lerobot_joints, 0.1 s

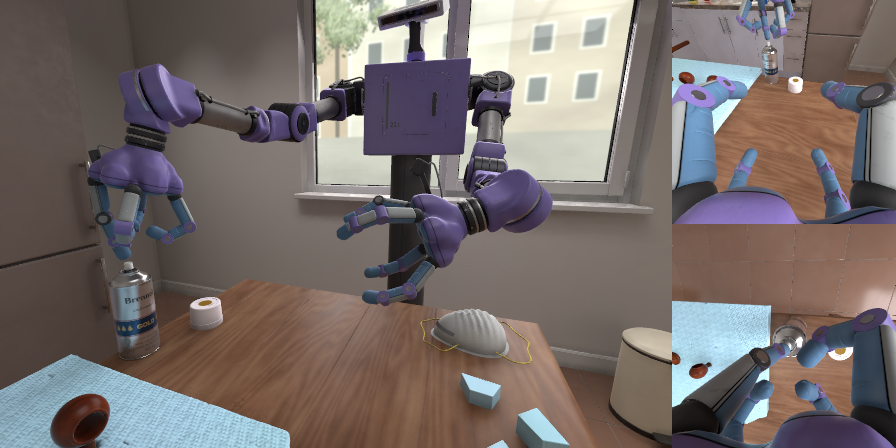R joints 66 14 29 27 -100 -109, 816 -491 194, 16 -20 -97, -60 76 -26, 16, tips 0 -2 179, 34 0 132, 0 34 132, -34 0 132. L joints 39 -9 53 -148 96 -159, 716 -92 182, 9 -93 -37, -68 -33 65, 139, tips 0 80 179, 79 -1 179, 0 -79 179, -80 0 179. Camera 1252 -22 348, -96 -21 -20, -21 98 0
{"right_j1.pos": 65.8, "right_j2.pos": 14.0, "right_j3.pos": 28.7, "right_j4.pos": 27.3, "right_j5.pos": -100.5, "right_j6.pos": -109.4, "right_grip.pos": 8, "right_thumb_x.pos": 0.0, "right_thumb_y.pos": -1.5, "right_thumb_z.pos": 178.8, "right_index_x.pos": 34.2, "right_index_y.pos": -0.1, "right_index_z.pos": 132.4, "right_middle_x.pos": 0.1, "right_middle_y.pos": 34.2, "right_middle_z.pos": 131.9, "right_ring_x.pos": -34.2, "right_ring_y.pos": 0.2, "right_ring_z.pos": 132.1, "left_j1.pos": 38.6, "left_j2.pos": -9.3, "left_j3.pos": 52.9, "left_j4.pos": -148.5, "left_j5.pos": 96.1, "left_j6.pos": -158.7, "left_grip.pos": 71, "left_thumb_x.pos": 0.0, "left_thumb_y.pos": 79.5, "left_thumb_z.pos": 178.9, "left_index_x.pos": 79.1, "left_index_y.pos": -0.5, "left_index_z.pos": 179.1, "left_middle_x.pos": 0.2, "left_middle_y.pos": -79.4, "left_middle_z.pos": 179.0, "left_ring_x.pos": -79.5, "left_ring_y.pos": 0.2, "left_ring_z.pos": 178.8}

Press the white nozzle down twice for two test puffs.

{"right_j1.pos": 66.0, "right_j2.pos": 14.0, "right_j3.pos": 28.5, "right_j4.pos": 27.3, "right_j5.pos": -100.5, "right_j6.pos": -109.4, "right_grip.pos": 8, "right_thumb_x.pos": 0.0, "right_thumb_y.pos": -0.3, "right_thumb_z.pos": 178.7, "right_index_x.pos": 34.4, "right_index_y.pos": 0.0, "right_index_z.pos": 132.3, "right_middle_x.pos": 0.1, "right_middle_y.pos": 34.4, "right_middle_z.pos": 131.8, "right_ring_x.pos": -34.5, "right_ring_y.pos": 0.4, "right_ring_z.pos": 131.7, "left_j1.pos": 38.5, "left_j2.pos": -9.3, "left_j3.pos": 53.0, "left_j4.pos": -148.5, "left_j5.pos": 96.1, "left_j6.pos": -158.7, "left_grip.pos": 72, "left_thumb_x.pos": 0.0, "left_thumb_y.pos": 79.8, "left_thumb_z.pos": 178.9, "left_index_x.pos": 79.5, "left_index_y.pos": -0.5, "left_index_z.pos": 179.0, "left_middle_x.pos": 0.2, "left_middle_y.pos": -79.9, "left_middle_z.pos": 179.0, "left_ring_x.pos": -79.9, "left_ring_y.pos": 0.2, "left_ring_z.pos": 178.8}
